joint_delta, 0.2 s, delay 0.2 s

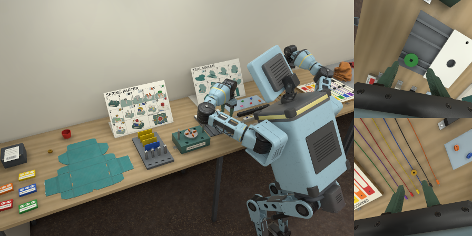R joints 138 65 -91 66 -90 105 -151, 533 -572 979, 0 0 -100, 48 88 0, 40. L joints 129 22 -87 97 97 -96 -13, 499 64 925, -1 1 -100, 100 3 -1, 63. Torso joints 329. Base. Camera -564 1241 2002, 66 -48 -58, -59 -80 -1

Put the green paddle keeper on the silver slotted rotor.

R512500479500509493500500 L440475456499432562379500 B500500500
